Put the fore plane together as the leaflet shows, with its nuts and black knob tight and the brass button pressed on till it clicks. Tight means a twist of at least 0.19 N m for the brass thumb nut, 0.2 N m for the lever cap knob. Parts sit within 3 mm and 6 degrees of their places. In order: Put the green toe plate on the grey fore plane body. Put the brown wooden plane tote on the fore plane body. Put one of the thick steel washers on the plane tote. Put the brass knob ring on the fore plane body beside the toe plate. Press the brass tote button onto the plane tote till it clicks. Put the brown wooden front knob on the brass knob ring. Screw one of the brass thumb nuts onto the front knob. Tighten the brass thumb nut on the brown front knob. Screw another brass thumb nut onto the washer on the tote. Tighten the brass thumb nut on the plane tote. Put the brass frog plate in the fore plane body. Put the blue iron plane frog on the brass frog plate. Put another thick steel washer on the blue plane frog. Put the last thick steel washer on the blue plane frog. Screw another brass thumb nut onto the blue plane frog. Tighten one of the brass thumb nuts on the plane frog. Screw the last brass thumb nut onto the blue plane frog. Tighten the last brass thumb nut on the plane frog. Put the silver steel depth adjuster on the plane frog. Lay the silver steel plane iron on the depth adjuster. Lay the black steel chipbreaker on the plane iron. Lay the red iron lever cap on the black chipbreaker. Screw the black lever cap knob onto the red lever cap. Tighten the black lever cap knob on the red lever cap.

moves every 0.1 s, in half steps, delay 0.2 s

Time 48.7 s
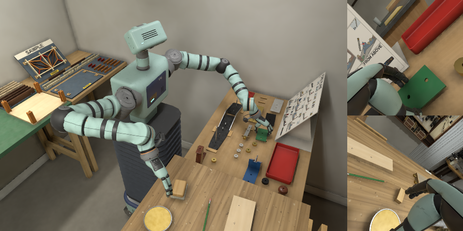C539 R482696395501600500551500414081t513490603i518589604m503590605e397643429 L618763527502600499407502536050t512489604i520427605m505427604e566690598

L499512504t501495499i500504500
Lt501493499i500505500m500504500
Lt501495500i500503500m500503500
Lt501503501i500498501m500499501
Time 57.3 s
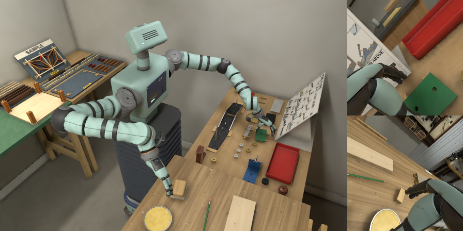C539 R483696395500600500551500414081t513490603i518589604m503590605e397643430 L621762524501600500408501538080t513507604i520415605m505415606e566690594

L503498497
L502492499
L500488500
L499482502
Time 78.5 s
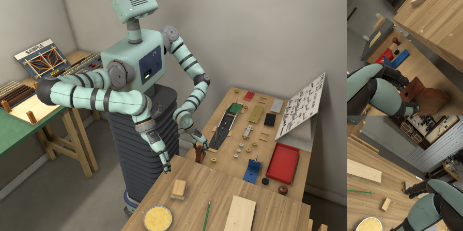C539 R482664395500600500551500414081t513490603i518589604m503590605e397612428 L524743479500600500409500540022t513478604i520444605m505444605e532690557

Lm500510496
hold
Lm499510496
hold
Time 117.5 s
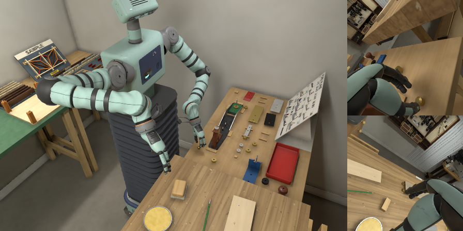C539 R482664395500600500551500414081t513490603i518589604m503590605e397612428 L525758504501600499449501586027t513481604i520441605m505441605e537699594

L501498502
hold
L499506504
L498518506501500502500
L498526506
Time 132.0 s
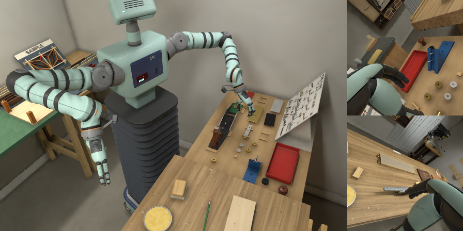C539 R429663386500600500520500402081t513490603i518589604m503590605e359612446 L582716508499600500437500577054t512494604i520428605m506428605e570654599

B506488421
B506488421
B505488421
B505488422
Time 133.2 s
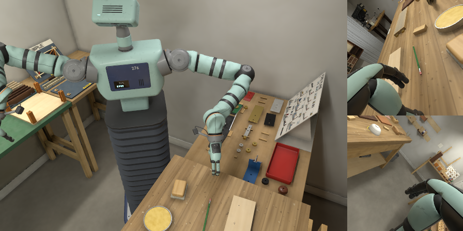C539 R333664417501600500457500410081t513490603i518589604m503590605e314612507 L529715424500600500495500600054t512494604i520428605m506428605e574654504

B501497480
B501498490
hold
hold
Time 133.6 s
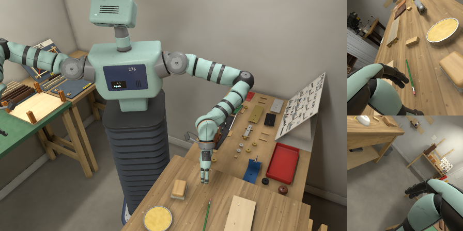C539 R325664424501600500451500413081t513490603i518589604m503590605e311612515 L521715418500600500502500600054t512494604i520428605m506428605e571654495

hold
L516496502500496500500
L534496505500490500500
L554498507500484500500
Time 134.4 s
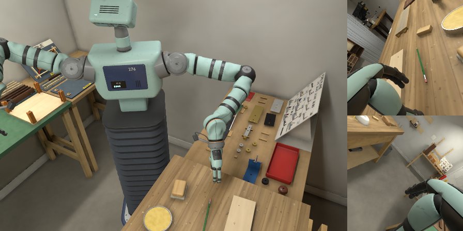C539 R325664424501600500452500413081t513490603i518589604m503590605e311612514 L539716419499600500484499599054t512494604i520428605m506428605e574648502

L626516511499464498500
L626516511499462498500
L624516510501464498500
L624516510500464500500
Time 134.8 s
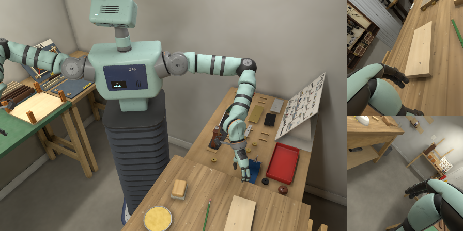C539 R326663424501600500452500413081t513490603i518589604m503590605e311612514 L566720422499600500458500591054t512494604i520428605m506428605e575644508

L624518510500462500500
L620528511501462498500
L611542511499462498500
L593556508499464498500
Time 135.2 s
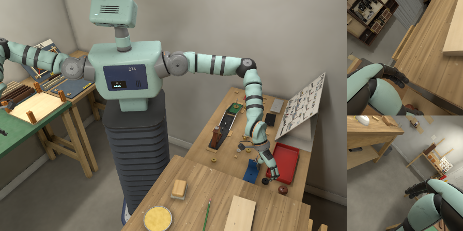C539 R326663424501600500452500413081t513490603i518589604m503590605e311612514 L597727425499600500432499573054t512494604i520428605m506428605e575647508

L571568506501468498500
L549570503501474498500
L532564503501478496500
L522554502499482496500
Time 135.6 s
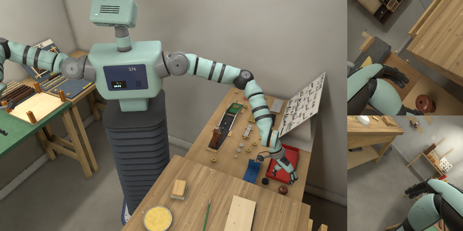C539 R326663423500600500452500413081t513490603i518589604m503590605e311612514 L611740426498600500418498557054t512494604i520428605m506428605e572660502

L514544502499488498500
L506530502
L500520500501498498500
hold
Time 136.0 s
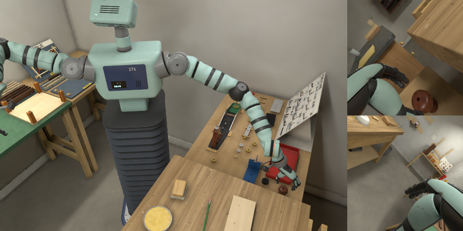C539 R326663423500600500452500413081t513490603i518589604m503590605e311612514 L615751426499600500413500549054t512494604i520428605m506428605e567669496

hold
hold
L499498502
L499500502
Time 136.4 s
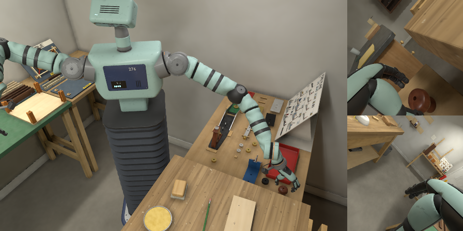C539 R326663423500600500452500413081t513490603i518589604m503590605e311612514 L615752426500600500413500549054t512494604i520428605m506428605e566670495

L495510503
L493522502498500501500
L495524503
L497520503
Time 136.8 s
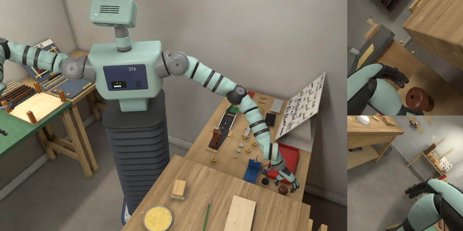C539 R326663423500600500452500413081t513490603i518589604m503590605e311612514 L614756426499600499413500549054t512494604i520428605m506428605e565673495

L499512502
L498504499
L499500502
hold
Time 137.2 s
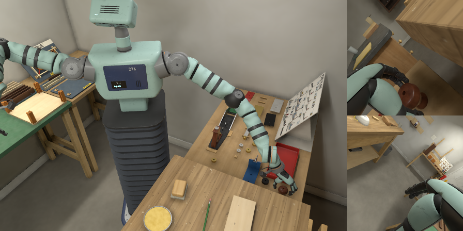C539 R326663423500600500452500413081t513490603i518589604m503590605e311612514 L614758426499600499413500549054t512494604i520428605m506428605e563675493

L499496502
Lt500496500i500503500m500503500
Lt500494500i500506500m500505500
hold
Lt500495500i500505500m500505500
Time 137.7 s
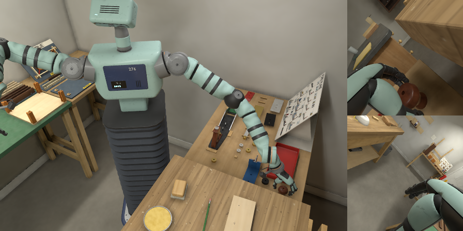C539 R326663423500600500452500413081t513490603i518589604m503590605e311612514 L614759426499600499413500549049t512492604i520430605m506430605e563675493

Lt500496500i500505500m500505500
Lt500496500i500505500m500505500
Lt500496500i500505500m500505500
Lt500496500i500505500m500505500
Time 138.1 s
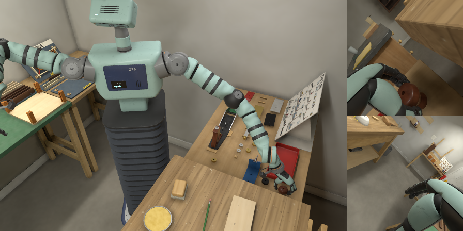C539 R326663423500600500452500413081t513490603i518589604m503590605e311612514 L614759426499600499413500549038t513487604i520436605m506436605e563675493

Lt500501500i500499500m499500500
Lt501494499i500501499m500502499
Lt501488498i500504499m500504498
Lt501484497i499507499m500507498
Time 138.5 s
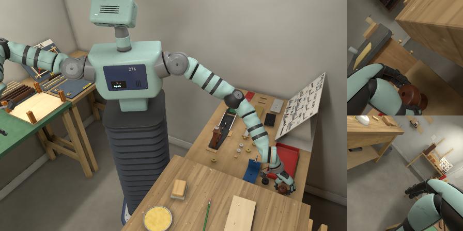C539 R326663423500600500452500413081t513490603i518589604m503590605e311612514 L614759426499600499413500549035t513486604i520438605m505438605e563675493

hold
Li499507499m499508498
hold
Lt501486497m500508498
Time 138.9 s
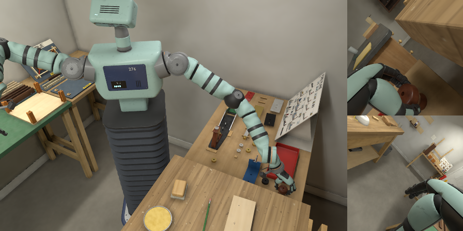C539 R326663423500600500452500413081t513490603i518589604m503590605e311612514 L614759426499600499413500549032t513484604i520439605m505438605e563675493

hold
hold
hold
L498496501
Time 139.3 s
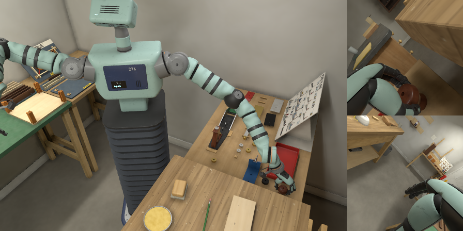C539 R326663423500600500452500413081t513490603i518589604m503590605e311612514 L614759426499600499413500549032t513484604i520439605m505438605e563675493

hold
hold
hold
L499486502
L499476502e513478506
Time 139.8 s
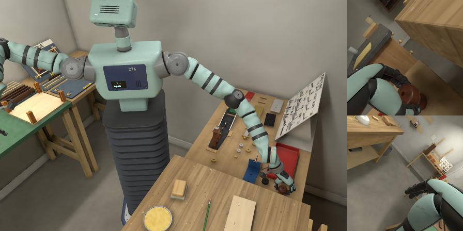C539 R326663423500600500452500413081t513490603i518589604m503590605e311612514 L614759426499600499413500549032t513484604i520439605m505438605e563675493

L499476502
L499480502
hold
hold
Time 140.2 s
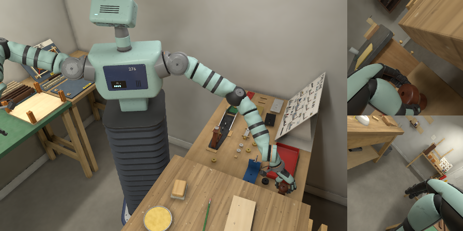C539 R326663423500600500452500413081t513490603i518589604m503590605e311612514 L614755426500600499413500549032t513484604i520439605m505438605e565672494

hold
Le499508504
Lt500486497e495522511
L498496501e492532514
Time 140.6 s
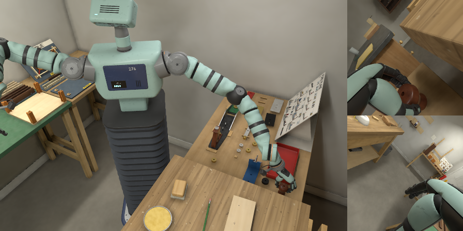C539 R326663423500600500452500413081t513490603i518589604m503590605e311612514 L614754426499600499413500549032t513484604i520439605m505438605e565672495

Le488534513
Le484536512
Le483536510
Le479538507
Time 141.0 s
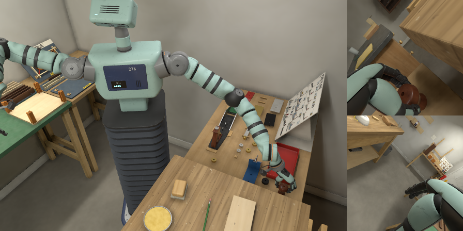C539 R326663423500600500452500413081t513490603i518589604m503590605e311612514 L613754426499600499413500549032t512484604i520440605m505438605e562679498

Le477536502
Le473534499
L501496502e471534494
Le469532491
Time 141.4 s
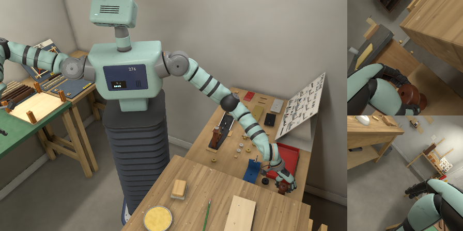C539 R326663423500600500452500413081t513490603i518589604m503590605e311612514 L613754426499600499413499549032t512484604i520440605m505438605e557687498

hold
Le488510497
hold
L499496502501500498500
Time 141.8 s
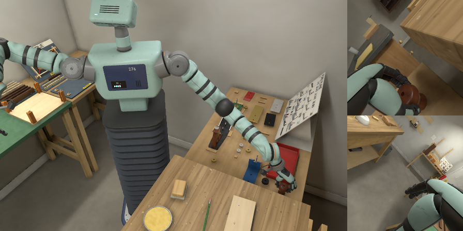C539 R326664423500600500452500413081t513490603i518589604m503590605e311612514 L614754426499600499413500549032t512484604i520440605m505438605e553691497

hold
hold
L499484502500496500500
L499470504500492500500
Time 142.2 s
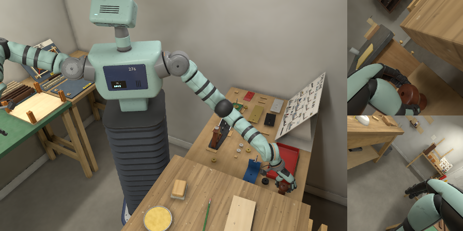C539 R326663423500600500452500413081t513490603i518589604m503590605e311612514 L614754426500600500413500549032t512484604i520440605m505438605e553692497

L497462526500486500500
L494462557500480500500
L491468589500474500500
L489478613500472500500
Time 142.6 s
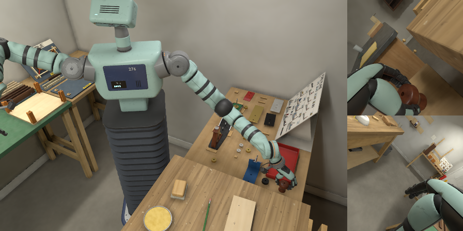C539 R326664423500600500452500413081t513490603i518589604m503590605e311612514 L613747432500600500408500540032t512484604i520440605m505438605e553695505

L488486623500470500500
L487488627502468501500e475524597
L486488629502468501500
L487488627502470501500
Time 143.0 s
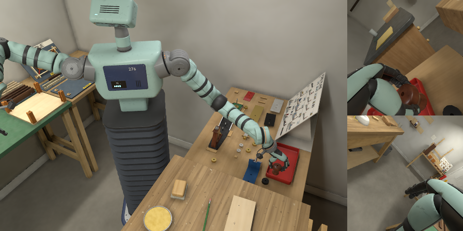C539 R326663424500600500452500413081t513490603i518589604m503590605e311612514 L610744458501600499402501518032t512484604i520440605m505438605e548701526

L487490627501470502500
L486490629501468502500e457506579
L486488629502468501500e455500577
L486488629502468501500e453498570
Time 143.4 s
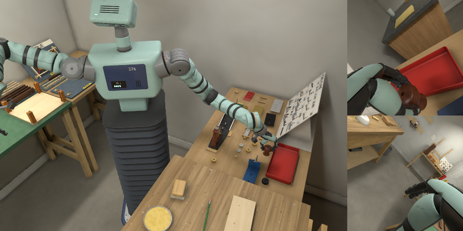C539 R326663424500600500452500413081t513490603i518589604m503590605e311612514 L607742482500600499400500498032t512484604i520440605m505438605e538704545

L487490627502468501500e452496565
L487490627502470501500
L487490627502470501500
L487490627502468501500
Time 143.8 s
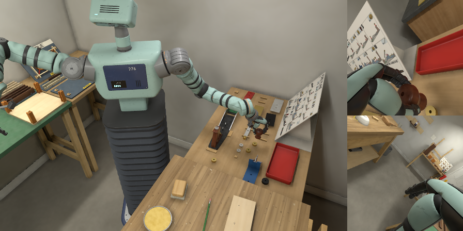C539 R326663424501600500452500413081t513490603i518589604m503590605e311612514 L603739514501600499404500471032t512484604i520440605m505438605e527703560

L487488627502468501500e456480552
L487488625502470501500e461474551
L489488626502470501500t502486498i499507499e460476545
L487488625500468500500e462476539
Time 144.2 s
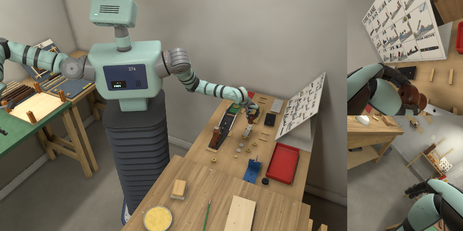C539 R325663424501600500452500413081t513490603i518589604m503590605e311612514 L599737542501600500414501450032t512484604i520440605m505438605e517699572

L488488623500468500500
L488488621502470501500
L489488613502472501500
L490490601502476501500
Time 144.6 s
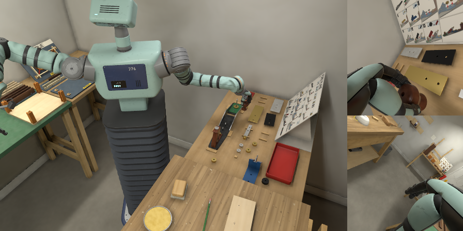C539 R325663424501600500452500413081t513490603i518589604m503590605e311612514 L597735567501600499426500433032t513484605i520440605m505438605e509694580

L492492587502478501500
L491492574502480501500
L494498557502486501500e496484513
L498504537500492500500
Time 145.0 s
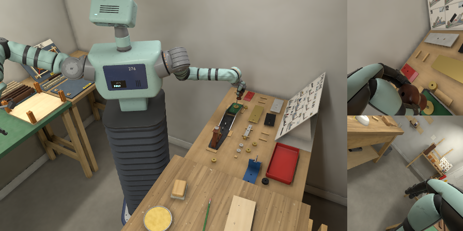C539 R325663424501600500452500413081t513490603i518589604m503590605e311612514 L594733589500600500440500420032t513484605i520440605m505438605e506690584

L499510518500496500500
L499514502
L501508496
hold
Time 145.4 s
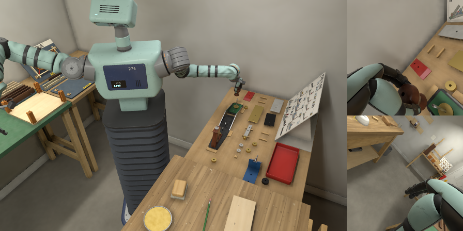C539 R325663424501600500452500413081t513490603i518589604m503590605e311612514 L593735596500600500444500417032t513484605i520440605m505438605e505689585

hold
L501498498
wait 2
L501498496
L504498495
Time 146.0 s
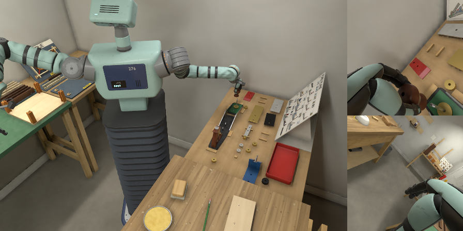C539 R325663424501600500452500413081t513490603i518589604m503590605e311612514 L593736596500600500444500417032t513484605i520440605m505438605e505689585

L504498495
hold
hold
L501500482497498497500
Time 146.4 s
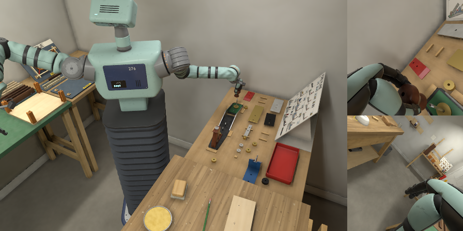C539 R325663424501600500452500413081t513490603i518589604m503590605e311612514 L593736596500600500444500417032t513484605i520440605m505438605e506689584

L502502470495498496500
L502502478
L501504490
hold
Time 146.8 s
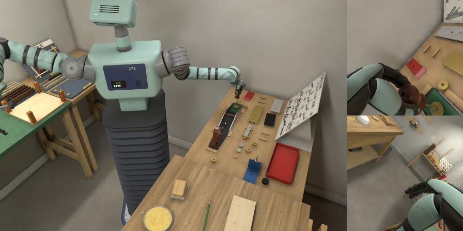C539 R325663424501600500452500413081t513490603i518589604m503590605e311612514 L594737592502600497445499417032t513484605i520440605m505438605e506691583

L501500498
hold
hold
hold
L501500498
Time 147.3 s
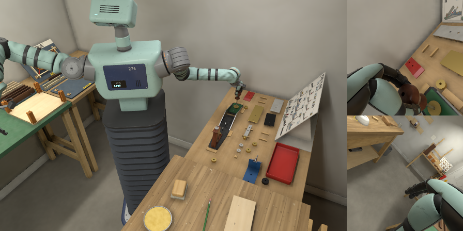C539 R325663424501600500452500413081t513490603i518589604m503590605e311612514 L594738592502600497445499417032t513484605i520440605m505438605e506691583

L502502501
L502502501
L501502498
L501506498
L501508498
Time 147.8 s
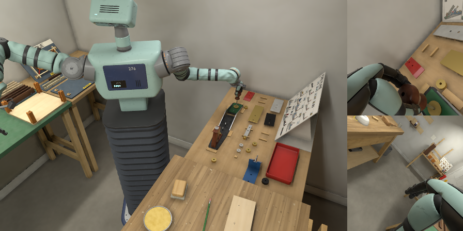C539 R325663424501600500452500413081t513490603i518589604m503590605e311612514 L594739592502600497445499417032t513484605i520440605m505438605e506691582

hold
hold
hold
L502498494505500504500
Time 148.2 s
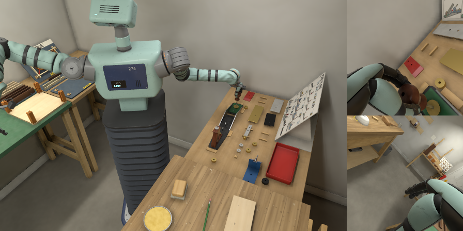C539 R325663424501600500452500413081t513490603i518589604m503590605e311612514 L594740592502600497445499417032t513484605i520440605m505438605e506691582

L503500490509500505500t500486497i499507498m500507499
L503502490507500504500
L502502492
L501504496502502501500
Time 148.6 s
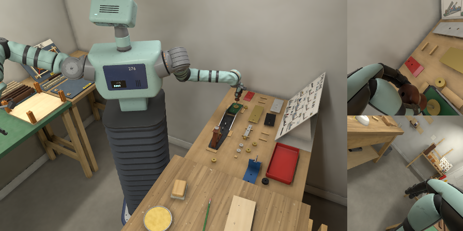C539 R326663424501600500452500413081t513490603i518589604m503590605e311612514 L594741591499600502445501417032t512484604i520440605m506438605e507692581

L501506498
L500510500498500499500
L500516500494500498500
L499522502492500498500
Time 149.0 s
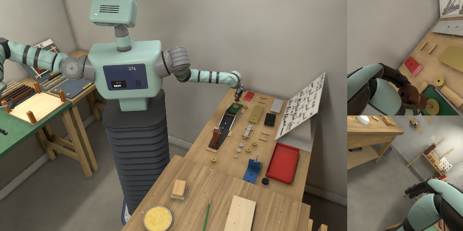C539 R325663424501600500452500413081t513490603i518589604m503590605e311612514 L594743591499600501444501417032t512484604i520440605m506438606e507693581

L499526502494500498500
L500528500496500499500
L501528498
L501524498
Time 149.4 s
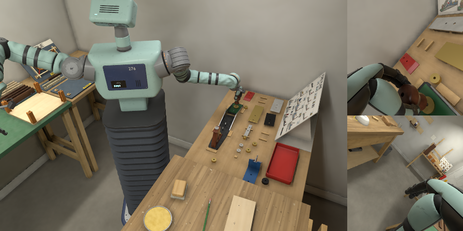C539 R325663424501600500452500413081t513490603i518589604m503590605e311612514 L594749592500600497444498417032t512484604i520440605m506438606e507693580

L501520498
L501514498t502486497m500508498
L501508498t502489498i499505499m500506498
L501502498t501496500i500502500m500502500
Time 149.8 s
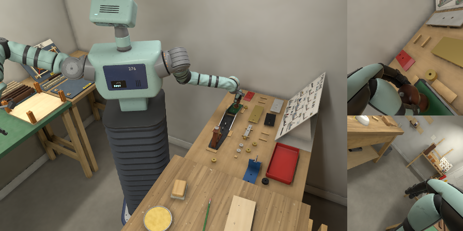C539 R325663424501600500452500413081t513490603i518589604m503590605e311612514 L594754592500600497444498417032t512484604i520440605m506438606e507695579

Lt499500500i500499500m500499500
Lt499501500m500498500
Lt499501500i500498500m500498500
Lt500502500i500497500m500497500
